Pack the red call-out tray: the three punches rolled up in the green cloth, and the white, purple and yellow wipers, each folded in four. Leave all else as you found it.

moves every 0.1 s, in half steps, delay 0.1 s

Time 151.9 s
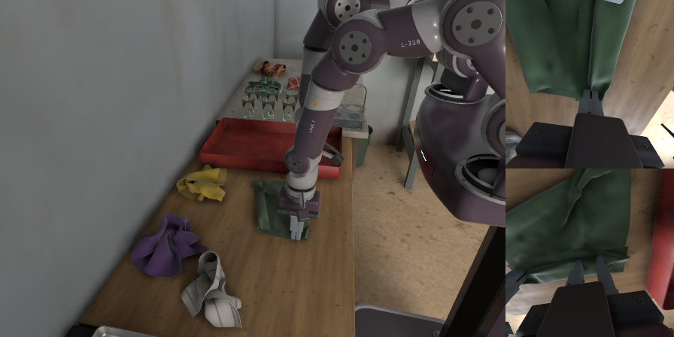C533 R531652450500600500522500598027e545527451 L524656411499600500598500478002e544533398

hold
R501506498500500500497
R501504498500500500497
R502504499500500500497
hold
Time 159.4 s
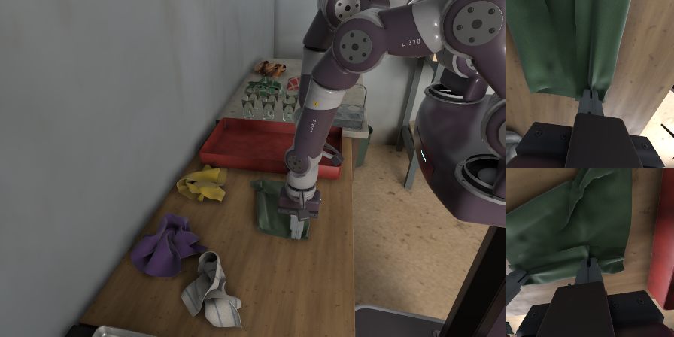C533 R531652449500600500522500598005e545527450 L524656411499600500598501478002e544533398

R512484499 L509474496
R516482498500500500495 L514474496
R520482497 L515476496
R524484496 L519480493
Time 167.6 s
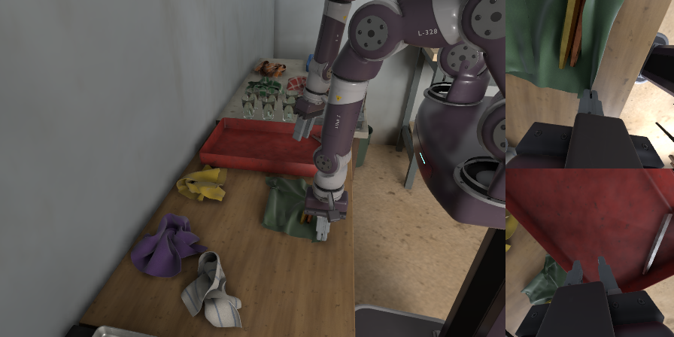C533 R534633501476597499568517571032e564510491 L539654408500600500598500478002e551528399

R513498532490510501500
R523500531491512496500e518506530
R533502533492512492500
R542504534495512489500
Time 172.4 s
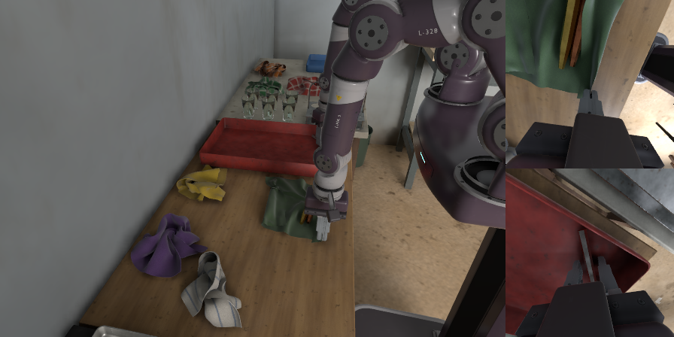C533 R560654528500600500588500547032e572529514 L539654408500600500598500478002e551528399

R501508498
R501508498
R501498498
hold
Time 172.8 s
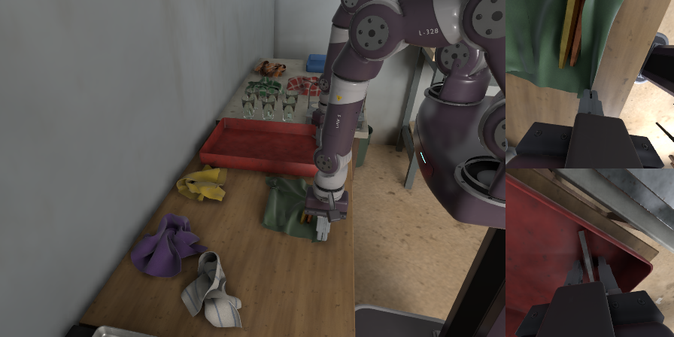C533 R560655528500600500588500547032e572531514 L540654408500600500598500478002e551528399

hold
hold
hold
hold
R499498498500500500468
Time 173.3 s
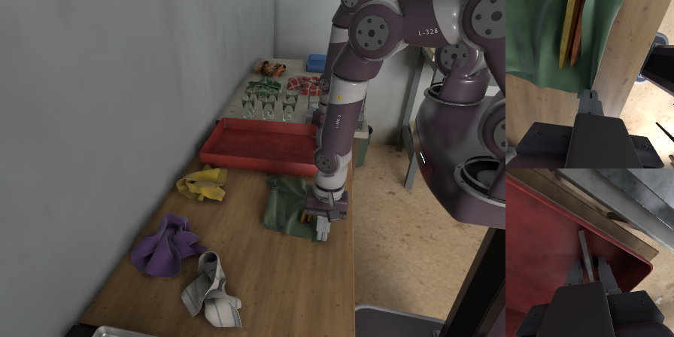C533 R560655528500600500588500547032e572530514 L539654408500600500598500478002e551528399

hold
hold
hold
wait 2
R501492498
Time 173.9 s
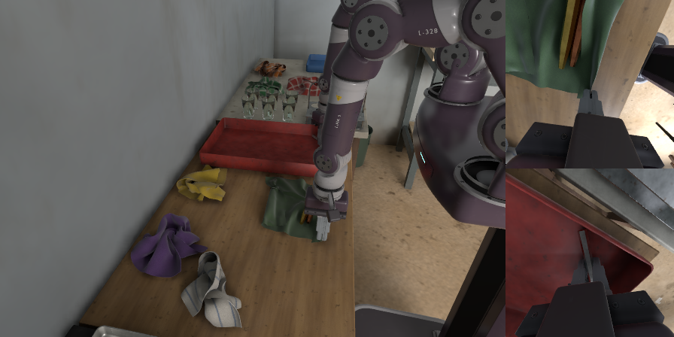C533 R560655528500600500588500547014e572530514 L539654408500600500598500478002e551528399

R501484498
R499472496
R496460493500498500500
R490450492500496500500
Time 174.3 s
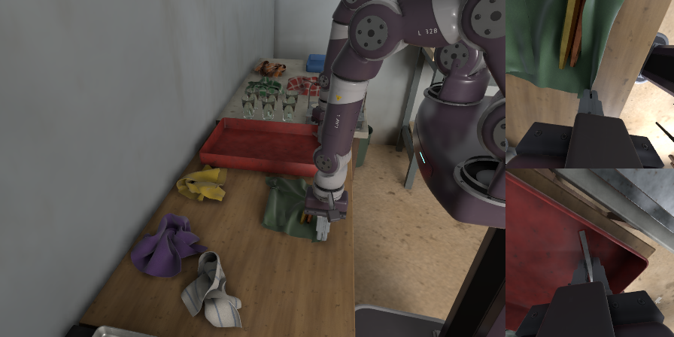C533 R560651528500600500588500547014e572528513 L539654408500600500598500478002e551528399

R483444490500492500500
R478444485500488500500
R475450482500484500500
R473460474500478500500
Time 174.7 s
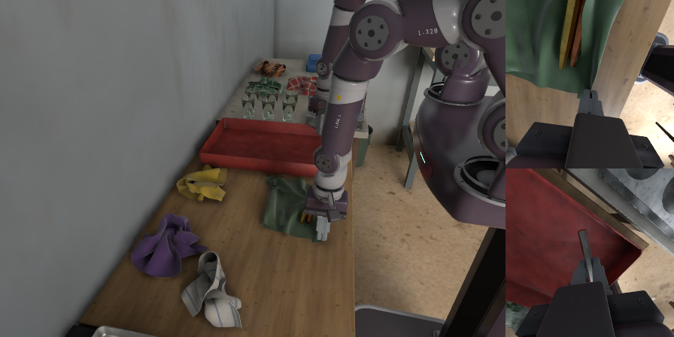C533 R556640525500600501585500553014e572518508 L539654408500600500598500478002e551528399

R471472468500472500500
R471484462500466500500
R472492456500464500500
R471496454500464500500
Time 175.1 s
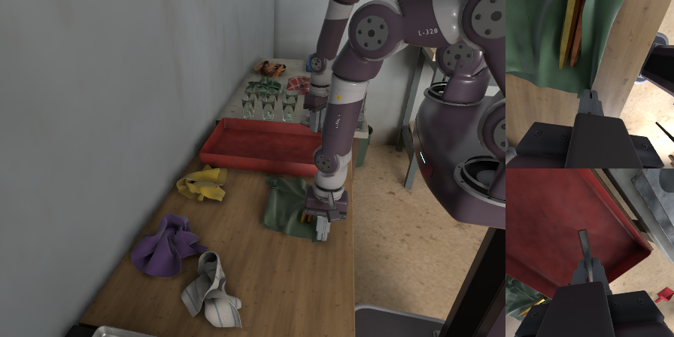C533 R550636520500600501573499568014e569513502 L539654408500600500598500478002e551528399

R471496454500462500500
R473496453500462500500
R473496451500462500500
R471496454498462501500
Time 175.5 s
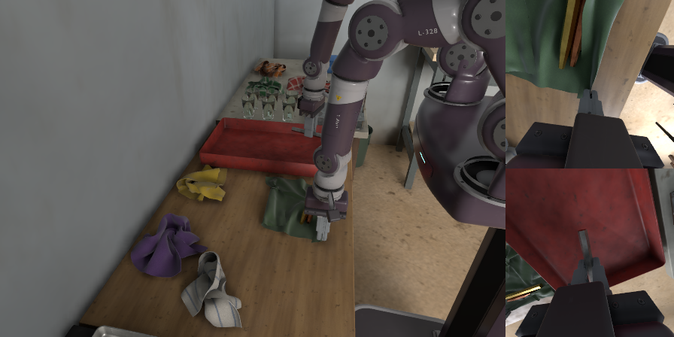C533 R543635509500600501548499588014e564513495 L539654408500600500598500478002e551528399

R471496454498462501500
R473496453500462500500
R473496453500464500500
R471496454500464500500
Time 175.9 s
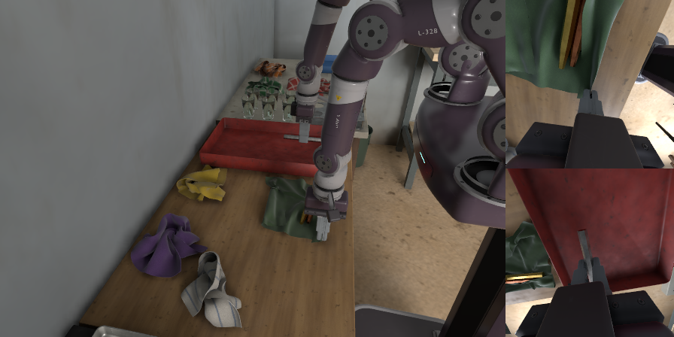C533 R537635499501600501521499598014e560513488 L539654408500600500598500478002e551528399

R473496453500462500500
R477498452500462500500
R481498451498462501500
R487500450498462501500
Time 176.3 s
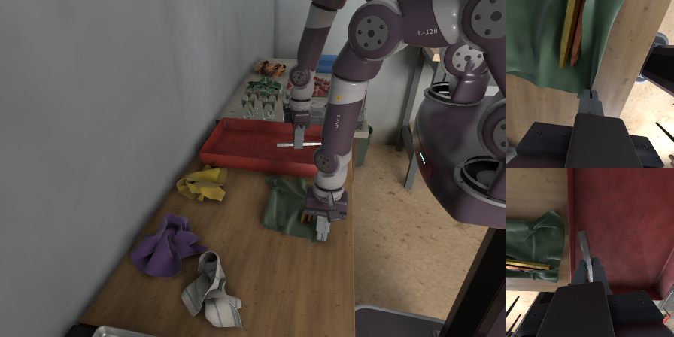C533 R531635489501600501493499600014e556513480 L539654408500600500598500478002e551528399

R491500449500462500500
R495502450500464500500
R497502449500462500500
R497502449500462500500
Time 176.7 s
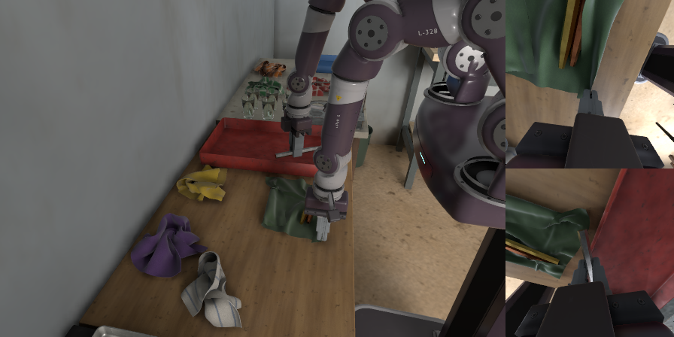C533 R529636480501600501469500595014e553513473 L539654408500600500598500478002e551528399

R496502447498464501500
R496502447498462501500
R496502447500462500500
R497502449500462500500
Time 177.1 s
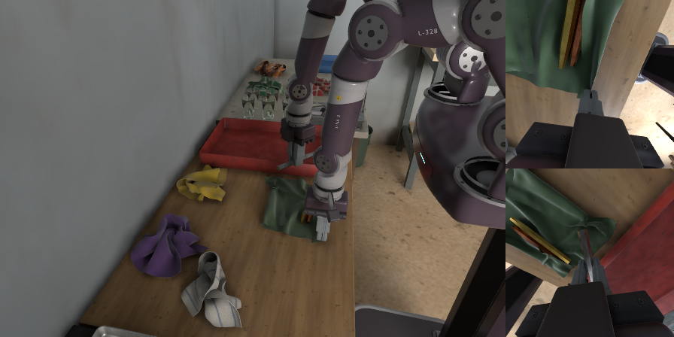C533 R528637468500600500440500580014e551514465 L539654408500600500598500478002e551528399

R496502447500462500500
R496502447500462500500
R499504449498464501500
R501506450498466501500
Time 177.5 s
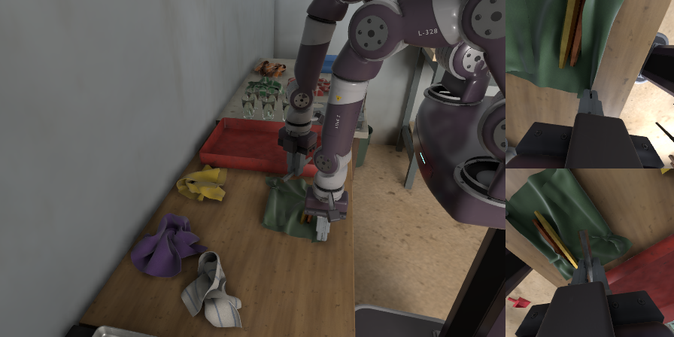C533 R527638456501600501420500560014e550515457 L539654408500600500598500478002e551528399

R504508453500470500500
R512512458500474500500
R521516461500480500500
R528522466500484500500
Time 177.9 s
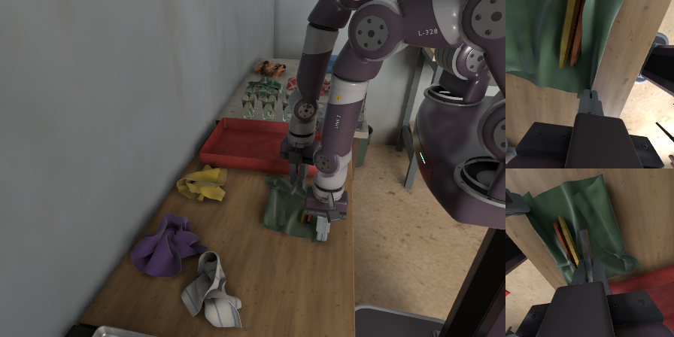C533 R528641447501600501409500541014e549517449 L539654408500600500598500478002e551528399

R531526469498488501500
R530524473498490501500
R527520478500492500500
R523514484500494500500
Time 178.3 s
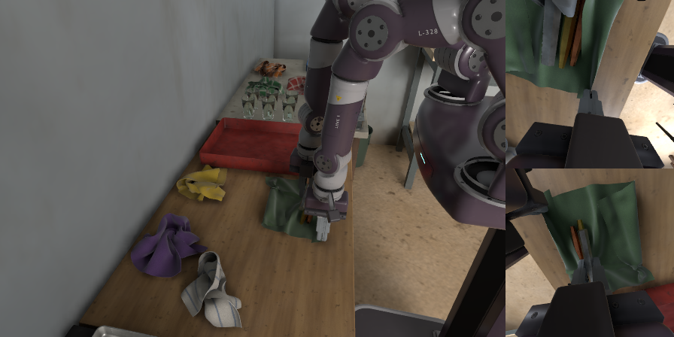C533 R534647441501600500405500533014e548520443 L539654408500600500598500478002e551528399

R513506488
R507502494
hold
hold
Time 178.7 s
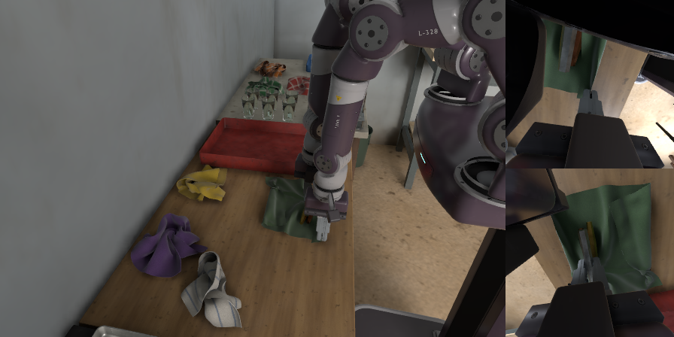C533 R537649438501600500405500531014e547522441 L539654408500600500598500478002e551528399

hold
hold
hold
R502498501
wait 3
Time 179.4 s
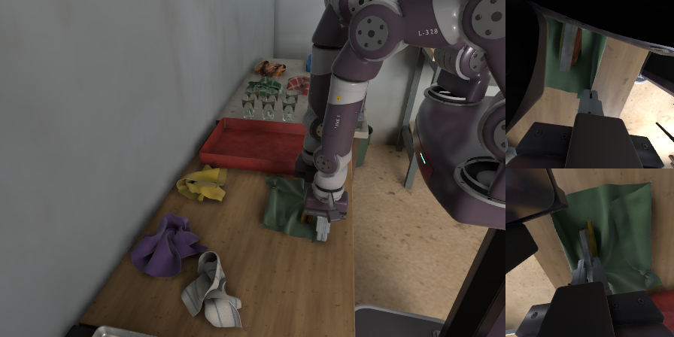C533 R537649439501600500405500531014e547522441 L539654408500600500598500478002e551528399

R502498499
R501502498
R501506498
R501508498
R501506498501500502500
R502506499
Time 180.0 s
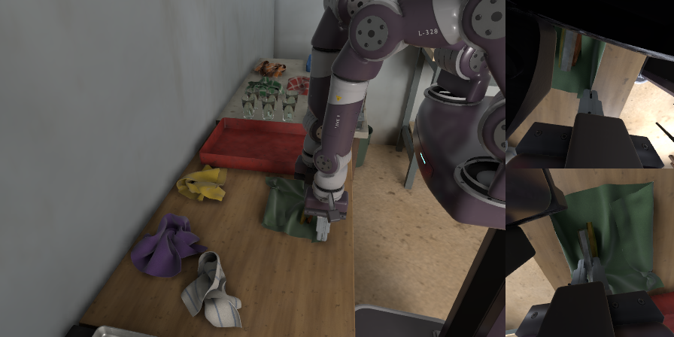C533 R536650438501600500405500531014e547524440 L539654408500600500598500478002e551528399

R502508499
R502508499
R502506499
R500506500
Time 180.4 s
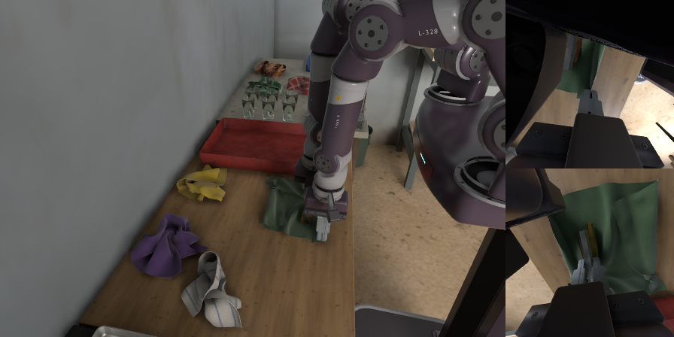C533 R537652438500600500405500531014e546526440 L539654408500600500598500478002e551528399

R502498499
hold
hold
hold
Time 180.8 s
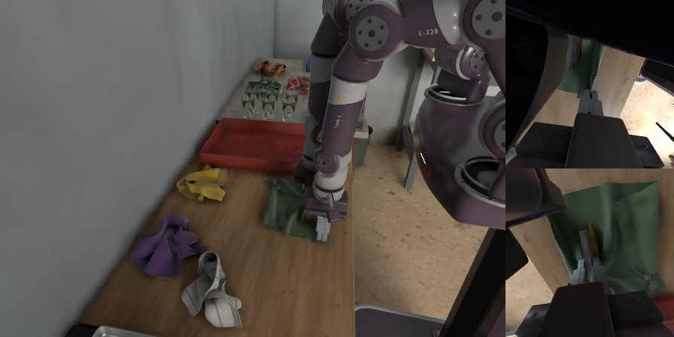C533 R537653438500600500405500531014e546526440 L539654408500600500598500478002e551528399

hold
hold
R501498502500500500514
R501498502500500500508
R502500499
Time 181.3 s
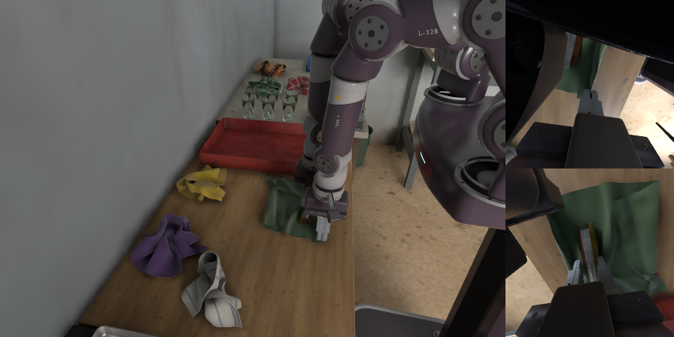C533 R536652438500600500405500531028e546526440 L539654408500600500598500478002e551528399

hold
hold
hold
hold
hold
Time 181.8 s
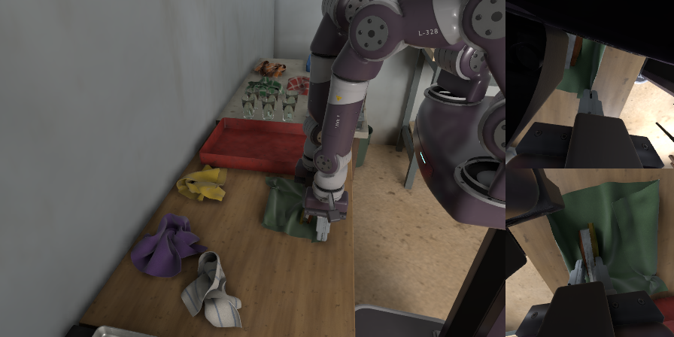C533 R537653438500600500405500531022e546526440 L539654408500600500598500478002e551528399

R500488500
R502478501500500500504
R505470505
R509466512
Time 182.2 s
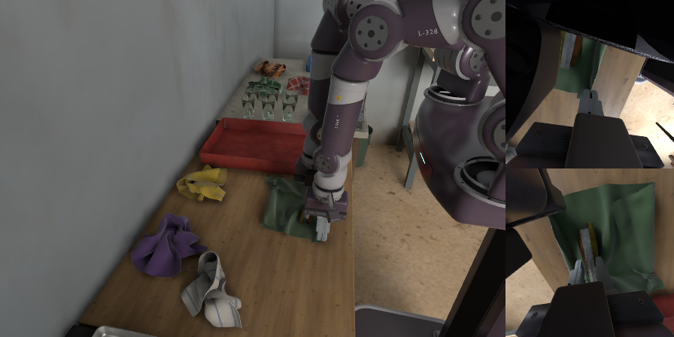C533 R536650438500600500405500531026e547524440 L539654408500600500598500478002e551528399

R520472530500498500500
R529482548
R534488557500498500500
R536492559500498500500
